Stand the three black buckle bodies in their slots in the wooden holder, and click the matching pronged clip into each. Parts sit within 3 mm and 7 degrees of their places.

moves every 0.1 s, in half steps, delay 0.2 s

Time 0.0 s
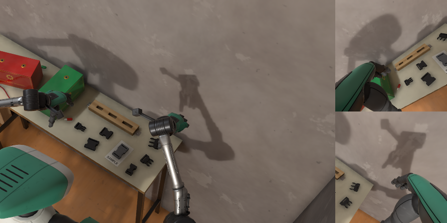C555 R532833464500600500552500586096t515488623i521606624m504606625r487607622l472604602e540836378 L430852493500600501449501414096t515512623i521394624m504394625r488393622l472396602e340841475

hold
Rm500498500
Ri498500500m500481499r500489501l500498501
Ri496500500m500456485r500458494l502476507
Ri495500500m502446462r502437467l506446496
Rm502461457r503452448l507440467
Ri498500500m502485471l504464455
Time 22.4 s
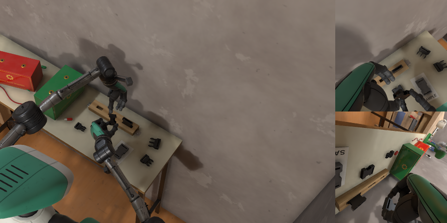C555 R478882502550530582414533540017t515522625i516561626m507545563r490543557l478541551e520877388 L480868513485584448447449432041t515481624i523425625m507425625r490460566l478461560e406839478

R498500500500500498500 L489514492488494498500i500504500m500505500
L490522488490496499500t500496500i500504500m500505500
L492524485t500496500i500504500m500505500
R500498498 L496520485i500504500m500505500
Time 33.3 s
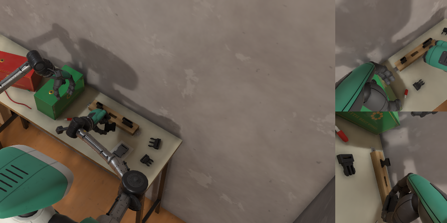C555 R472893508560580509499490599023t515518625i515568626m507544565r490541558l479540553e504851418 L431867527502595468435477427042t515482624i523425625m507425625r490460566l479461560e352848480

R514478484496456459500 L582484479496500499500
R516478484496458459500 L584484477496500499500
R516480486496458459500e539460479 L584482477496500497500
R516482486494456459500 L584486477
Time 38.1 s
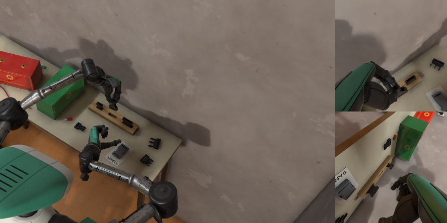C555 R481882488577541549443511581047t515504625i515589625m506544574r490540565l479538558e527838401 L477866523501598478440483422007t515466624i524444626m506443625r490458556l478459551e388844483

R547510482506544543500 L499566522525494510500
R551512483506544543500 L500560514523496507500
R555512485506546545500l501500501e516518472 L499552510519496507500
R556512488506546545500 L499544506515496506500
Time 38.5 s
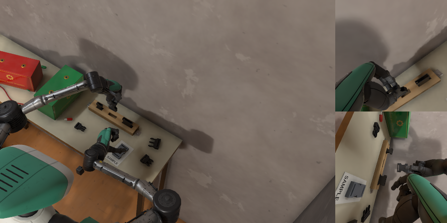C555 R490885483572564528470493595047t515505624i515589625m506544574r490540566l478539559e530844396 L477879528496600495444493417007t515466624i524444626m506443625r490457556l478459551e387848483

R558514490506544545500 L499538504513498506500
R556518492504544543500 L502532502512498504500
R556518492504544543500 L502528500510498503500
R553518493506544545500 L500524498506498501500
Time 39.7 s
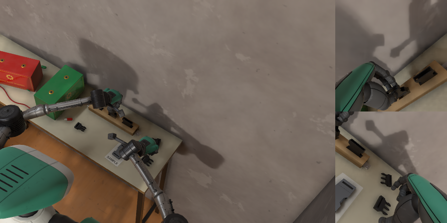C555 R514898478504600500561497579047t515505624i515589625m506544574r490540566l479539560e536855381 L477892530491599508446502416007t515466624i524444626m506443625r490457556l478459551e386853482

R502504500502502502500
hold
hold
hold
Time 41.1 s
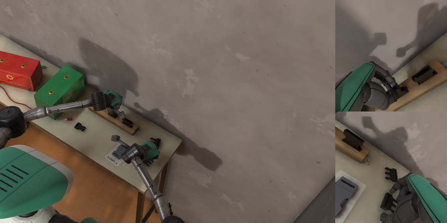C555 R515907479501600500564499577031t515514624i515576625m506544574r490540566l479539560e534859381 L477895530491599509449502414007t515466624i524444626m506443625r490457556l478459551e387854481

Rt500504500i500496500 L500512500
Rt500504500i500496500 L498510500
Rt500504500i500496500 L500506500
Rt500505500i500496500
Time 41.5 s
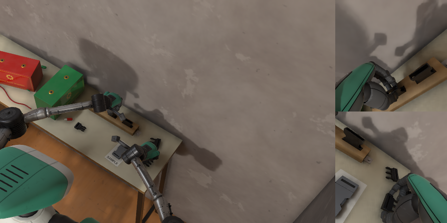C555 R515908479501600500564499577024t515518624i515572625m506544574r490540566l479539560e534859381 L477898530490599508449502414007t515466624i524444626m506443625r490457556l478459551e387855481

Rt500503500i500497500
Rt501508498i501491498m500500498r500500498l500501498
Rt501514497i502486496m500500497r500500497l500500497
R500500500t501515497i502485496m500500497r500500497l501500497 Lt502489497i498508497m500505498
R498488500500500502500t501516497i502484496m500500497r500500497l501500497 Lt501496499i499503499m500502499
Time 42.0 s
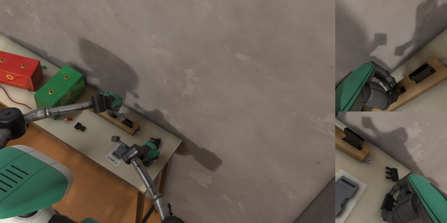C555 R515908479501600501564499577022t515520624i515570625m506544573r490540565l479539558e534859381 L477898530491599509449503414007t515466624i524444626m506443625r490457556l478459551e387855481

R496474499499500504500m500500497r500500497 L500500500t500501500i500499500m500499500
R496464501496496514500m500500497r500500497l500500498e508480501 L498498500t500501500i500498500m500498500
R492460503490492527500m500500497r500500497l500500498 L498496500t500501500i500498500m500498500
R487454504486488538500 L500484500t500502500i500498500m500498500
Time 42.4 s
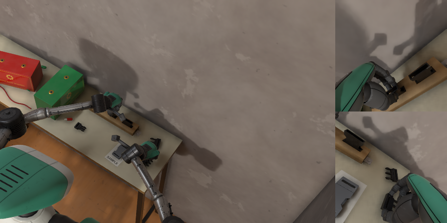C555 R514905479499600500564501577021t515521624i516569625m507544569r490540561l479539555e535857381 L477898530490599508449502414010t515468624i523443626m506442625r490457556l478459551e387855481

R477450505486486544500m500500497r500501497l500501498 L500470498500500498500t500505500i500493500m500494500r500501501l500501501
R469452504485486546500 L499452494499504496500t500510500i500487500m500489500r500501502l501502503
R463456505485486546500 L496438487495508491500t500513500i500485500m500486500r500502506l501502505
R457458506485486548500m500501498r500501499l500501499 L496418473490516482500t500508500r500501504e460478509
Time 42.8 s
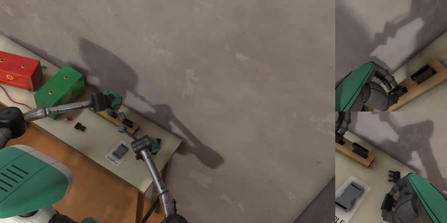C555 R509896479473596490554524581021t515521624i516569625m507544565r490540558l479540552e535855383 L477894530491599509449503414019t515471624i523438626m506437625r490458556l478459552e386854482

R455460506485486548500 L492406456486522474500r500501506e444480508
R453464505485486546500 L489406438484526468500r500501505l500500502e435490505
R451470507485486546500r499501499l500501499 L487420419483530465500r500501503e432502498
R452474509485486548500 L489438404481532465500r500500502l500500502
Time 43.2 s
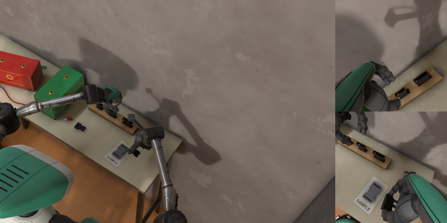C555 R500887480444580477533547582022t515521624i516569625m507545563r490541557l478541551e532855389 L476877523506600502439505421041t514481624i523425626m506425625r490459563l479461556e376851483

R456474510485486548500 L488454395479532463500l500500502
R460478509486486544500 L490474398477532462500
R465482507486486540500 L495490406479532463500
R473486506489488537500 L498502425480530467500
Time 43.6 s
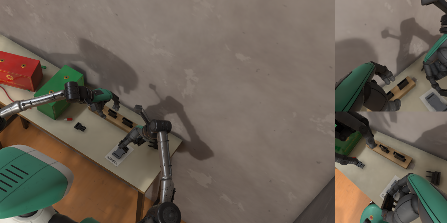C555 R489881481425554463506562578022t515521624i516569625m507545563r490542556l478542551e526857397 L475865503529595487425514435041t515481624i523425626m506425625r490460566l478461559e362854481

R481488505490492531500 L502510446484524473500
R487488506493494521500 L505514464487518480500
R489488507496496516500 L505516477490514484500
L504510488
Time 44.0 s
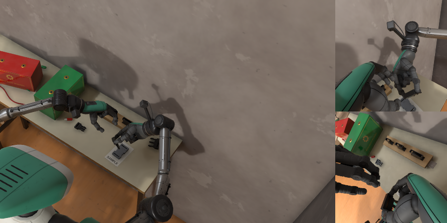C555 R484877482417532453485567573022t515521624i516569625m507545563r490542556l478542551e520858403 L475865489544584469418523448041t515481624i523425626m506425625r490460566l478461559e355860477

hold
hold
hold
L503506490504500499500t500495500i500506500m500505500
L505512480506498499500
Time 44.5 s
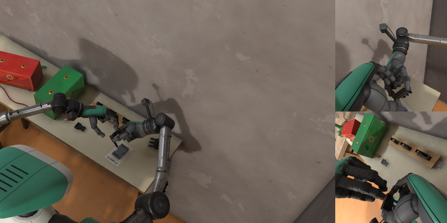C555 R483876483417527452481567572022t515521624i516569625m507545563r490542556l478542551e519858405 L476867486546581464417526451041t515481624i523425626m506425625r490460566l478461559e354862476

L509520479t500495500i500506500m500505500
L512524484502500500500t500496500i500506500m500505500
L512522490t500496500i500506500m500505500
L509514493t500496500i500507500m500505500
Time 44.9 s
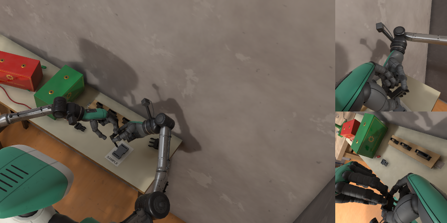C555 R483876483417527452481567572022t515521624i516569625m507545563r490542556l478542551e519858405 L477870483547582467418528451030t515476624i523432626m506431625r490460566l478461559e354864475

L504506499t500496500i500506500m500505500
Lt500495500i500507499m500505500
Lt500495500i500507499m500505500
Lt500495500i500506500m500505500
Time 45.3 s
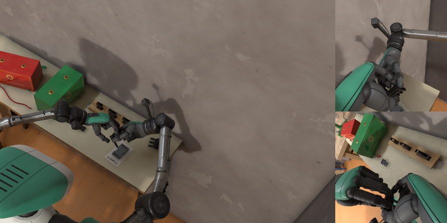C555 R483876483417527452481567572022t515521624i516569625m507545563r490542556l478542551e519858405 L479873482547582467417528451018t515471624i524440626m506437625r490460566l478461559e355865475

Lt500495500i500500499m500505500
Lt500499500i500499499m500505500
Lt500496499i499505499m500501499
Lt501490497i499509499m500503498r500500498l501500499
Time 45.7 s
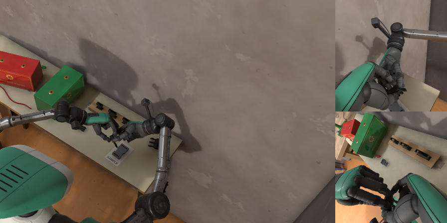C555 R483876483417527452481567572022t515520624i516569625m507545563r490542556l478542551e519858405 L479873482547582467417528451009t515467625i524443626m506443626r490460566l478461559e355865475

Lt502484495i498511497m500506496r500500497l501500497
Lt502484494m500508496r500500497
Rt502512498i501489498r500501500 Lr500500497l501500497
R502498500t501504499i500496499 Lm499507497r500500497
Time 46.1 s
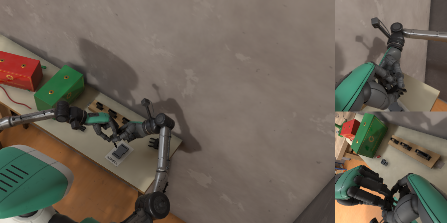C555 R483876483417527452481567572022t515520624i516569625m507545563r490542556l478542551e519858404 L479873482547582467417528451007t515466624i524444626m506443625r490460564l479461557e355865475

R504498501t500499500i500501500r500499500 Lr500500497l500500498
R506500501t500499500i500501500r500499500 L498498500r500500497l500500498e495492503
R510500503t500498500i500501500 L495494503
R520500505t500498500i500502500 L489486509t502485495r500499497l500499498
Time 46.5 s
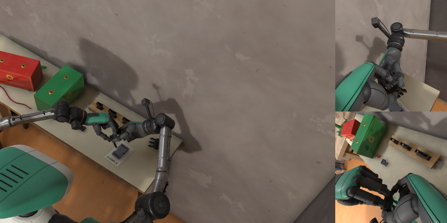C555 R483876483417527452481567572024t515519624i515571625m507545563r490542556l478542551e519858405 L479873482547582467417528451007t515465624i524444626m506443625r490460560l479461554e355864475

R527498508t500495500i500506500m500500502r500500501l500499501 L484478516502498500500
R529500506t500491500i500511500m500499505r500498503l501497503 L480470525503496505500
R525498506t500493500i500510500m500498507r500499506l500499504 L481468536506490513500r499499499l500499499
R526498502501500496500m500499507r500499504l501498504 L484474554513482524500
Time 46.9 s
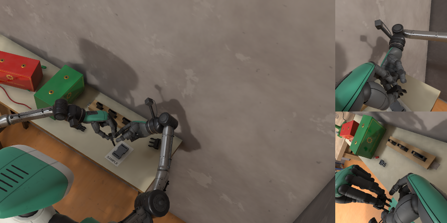C555 R487876484417527452481567572030t515515624i515575625m507545564r490541557l478541551e518855407 L477870484547582468418528451007t515465624i524444626m506443625r491459557l479460552e353862476

R531496498503500492500m500500506l501499505 L492482572518474533500
R532494490503502490500r500500502 L499494591521470539500r500499499l500499499
R531492482504502488500r500500502l500501503 L508506602520468541500
R521490477506502489500r500500502l500500502 L513522605522468544500
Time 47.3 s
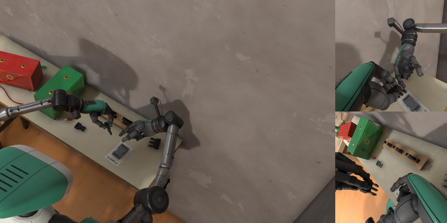C555 R493876484417530452483567572039t515509624i515583625m507543573r490540562l479539557e519853407 L473866497535592482421518441007t515465624i524444626m506443625r490458557l478459551e360855480

R514490474506502489500r500500502 L518534602522468544500
R506490475506502489500r500500502e531502464 L520546590522468542500
R501490478504502488500r500500502 L518550571521470537500
R498494484503502490500 L513548548518476531500
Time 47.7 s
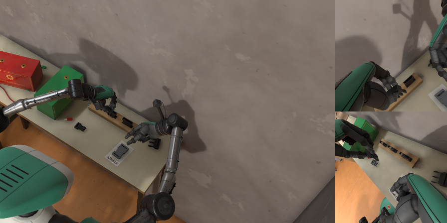C555 R497874480419539455490565575039t515509624i515584625m507544574r490540565l478539559e525854400 L475871519508600500433505426007t515465624i524444626m506443625r490458556l478458551e377849483

R498496488503502494500 L510542530515482524500
R499496494 L506538517512488516500
R498498498500500498500 L503532506509492509500e519500497
L502520502
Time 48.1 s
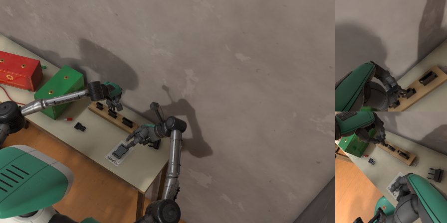C555 R497873477421545457495564577039t515509624i515584625m507544574r490540566l478539560e528854396 L477880529487599510445501417007t515465624i524444626m506443625r490458556l478458551e388848482

hold
hold
hold
L498502498503500496500
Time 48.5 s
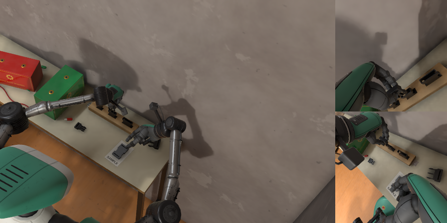C555 R497873477422545457495564577039t515509624i515584625m507544574r490540566l478539560e528854396 L477883530484598512447502416007t515465624i524444626m506443625r490458556l478458551e389848482

L498502498505498493500
R500498500 L496502497507498491500
L496502499507498491500
L498504498505498491500
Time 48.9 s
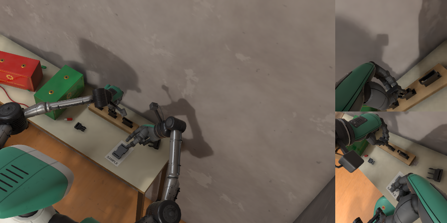C555 R497873477422545457495564577039t515509624i515584625m507544574r490540566l478539560e528854396 L477884530488598515447507415007t515465624i524444626m506443625r490458556l478458551e387849482

L498504498505498491500
L498504500505500493500
L498506500
L500510498500500500500
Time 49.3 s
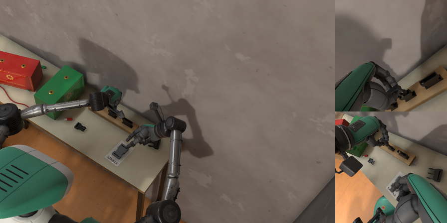C555 R497873477422545457495564577039t515509624i515584625m507544574r490540566l478539560e528854396 L477885530494598519449514415007t515465624i524444626m506443625r490458556l478458551e383851482

L500512500
L500516500
L500518500
L500520500
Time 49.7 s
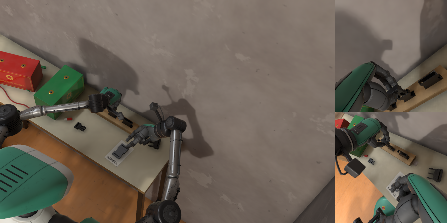C555 R497873477422545457495564577039t515509624i515584625m507544574r490540566l478539560e528854396 L477887530494598519449513415007t515465624i524444626m506443625r490458556l478458551e383853482

L500520500
L500520498
L500516498
L500508500
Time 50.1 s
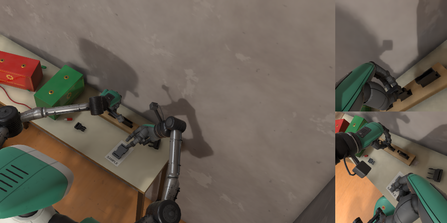C555 R497873477422545457495564577039t515509624i515584625m507544574r490540566l478539560e528854396 L477892530494598519449513415007t515465624i524444626m506443625r490458556l478458551e383854481

Lt503486496i498510496m500508496r500499500
hold
hold
hold
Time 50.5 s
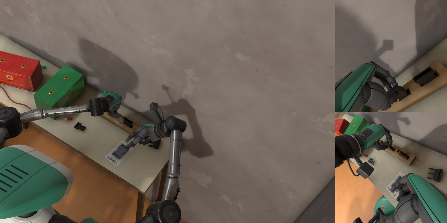C555 R497873477422545457495564577039t515509624i515584625m507544574r490540566l478539560e528854396 L477893530494598519449514415007t515466624i525445626m507443625r490457556l478458551e383855481

Lt502491497i498505498m499504498
L500498500t500499500i500501500m500501500
L500496500t500501500i500499500m500499500
L500494500498500500500t500501500i500499500m500498500
L498482502490502497500t500502500i500498500m500498500
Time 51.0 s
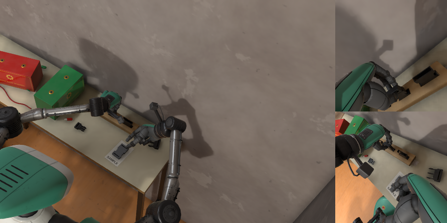C555 R497873477422545457495564577039t515509624i515584625m507544574r490540566l478539560e528854396 L477892530494598519449513415009t515467625i525444626m506443625r490457556l478458550e383855481

L496470501481504493500t500502500i500497500m500497500
L491470495475506490500t500505500i500491500m500494500r500501502l500501501
L486482486475506490500t500503500r500500504l501502505
L484494484485504494500i499495500r500501504l500502504e477496503
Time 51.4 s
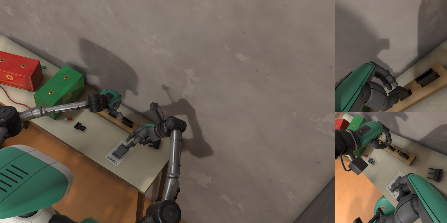C555 R497873477422545457495564577039t515509624i515584625m507544574r490540566l478539560e528854396 L477889529497599510448507415014t515470625i525441626m506440625r490457556l478458551e382853482

L486502484r500503504l500500504
L491516489498500500500t501499500m500499500r500502504l500501504
L495530491r500501505l501501504
L497540495
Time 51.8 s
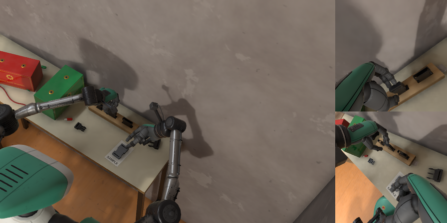C555 R497873477422545457495564577039t515509624i515584625m507544574r490540566l478539560e528854396 L474888526501600502446502416022t515472625i524435626m506435625r490460561l478460556e378853482

L495554495i500499500
L495554495m500499501l500500501
L495548495i501498501
L498526500m500497502
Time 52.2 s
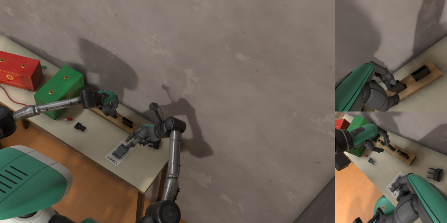C555 R497873476422545457495564577039t515509624i515584625m507544574r490540566l478539560e528854396 L474890526504600504446505416020t515471625i523436624m506436624r490460566l479461559e377855482

L499502504i501496502m500496503
L499490504i501494503m500495503
L501484504i501495502
L507488511m500497501
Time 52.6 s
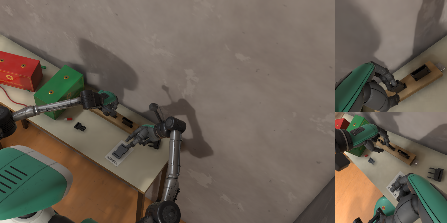C555 R497874477422545457495564576039t515509624i515584625m507544574r490540566l478539560e528854396 L474889526502600502446503416021t515471625i524436625m506435625r490460566l478461560e378854482

L514494518i500501499m500500499
L513510520i500502499m500502499
L510518516
L505524509
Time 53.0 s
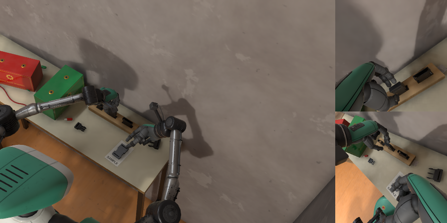C555 R497873476422545457495564577039t515509624i515584625m507544574r490540566l478539560e528854396 L476888528501600501446501416023t515471625i524433626m506433626r490460566l478461560e381853482

L502522502e500502500
L500514500
L498506500
hold
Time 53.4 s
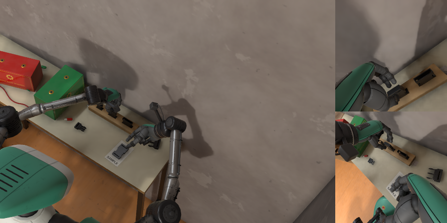C555 R497873477422545457495564577039t515509624i515584625m507544574r490540566l478539560e528854396 L477892530501600501446501416022t515471625i524434626m506435626r490460566l478461560e382854482

hold
Lt500497500i499503500m500503500
L500502500t500495500i499506500m500505500
Lt500495500i500506500m500506500
Lt500495500i500506500m500506500
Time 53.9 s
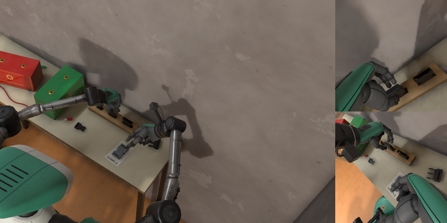C555 R497873477422545457495564577039t515509624i515584625m507544574r490540566l478539560e528854396 L477893530501600501446501416019t515470625i524436626m506436626r490460566l478461560e382854482

Lt500495500i500506500m500506500
L500498498t499500500i500506500m500501500
L500494498t500495498i500502499m500502498
L500490500t501488496i499504498m500505497r500500498l501499498
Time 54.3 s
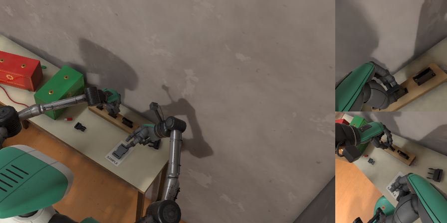C555 R497873477422545457495564577039t515509624i515584625m507544574r490540566l478539560e528854396 L477893530501600501446501416009t515466625i524442626m506442626r490460566l478461560e382854482

Lt502482494i498506497m500507497r500500497
Li498508497r500500497l501500497
Lm499508497r500500497l500500498
Lr500500497l500500498
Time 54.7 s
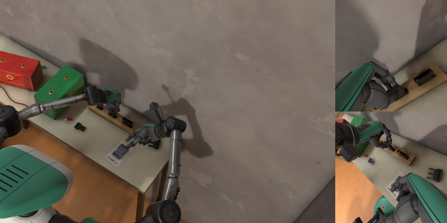C555 R497873477422545457495564577039t515509624i515584625m507544574r490540566l478539560e528854396 L477892530501600501446501416007t516465624i524443626m507442625r490460563l479460558e382854482

R502502498502500498500 Lt501488496i499506497m499506497
R511518491508504489500 L498504498t500496499i500502499m500502499r500500501l501500500
R520536485513510480500 L498510498t500501500i500499500m501499500l500500501
R512548488521514469500 Lt500501500i500499500m501498500
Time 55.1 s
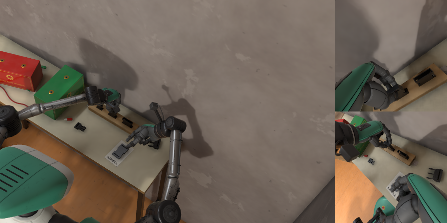C555 R498874477422546458496563577039t515509624i515584625m507544574r490540566l478539560e529854394 L477892530501600501446501416007t515465624i524443625m506443625r490460561l479460555e382854482

R494550501526516459500 Lt500501500i500498500m500498500l500500501
R461546521528516456500 L500498500t500502500i500497500m500497500
R434536537528518456500 L500496500t500505500i500494500m500494500r500500501
R412526550528516458500 L500484500t500510500i500489500m500490500r500500502l500500501
